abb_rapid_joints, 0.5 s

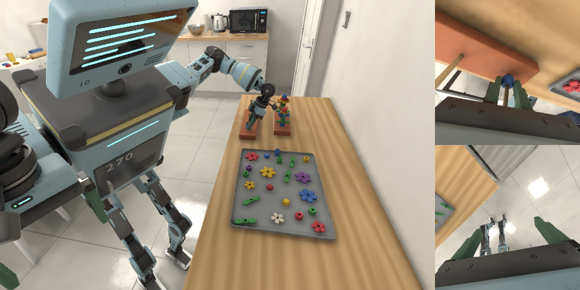R joints 11 139 39 107 137 -86 41, 420 -269 1145, 0 0 -100, 0 -100 0, 110. L joints 94 112 -89 101 -72 88 -152, 185 598 842, -31 -29 -90, 68 -73 0, 26. Torso joints 378. Base. Camera 712 -247 1429, -54 61 -58, 77 64 -5
T_ROB_R: MoveAbsJ [10.9,139.0,39.5,107.5,137.0,-86.1,41.0], vmax, fine, tool0;
T_ROB_R: g_MoveTo 110.0;
T_ROB_L: MoveAbsJ [93.5,112.4,-88.8,101.4,-71.8,88.2,-152.2], vmax, fine, tool0;
T_ROB_L: g_MoveTo 26.5;
Set_torso [378.0];
Set_base [0.0,0.0,0.0];

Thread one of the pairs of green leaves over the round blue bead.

T_ROB_L: MoveAbsJ [94.5,111.5,-91.5,100.8,-72.4,86.1,-152.3], vmax, fine, tool0;
T_ROB_L: g_MoveTo 36.5;
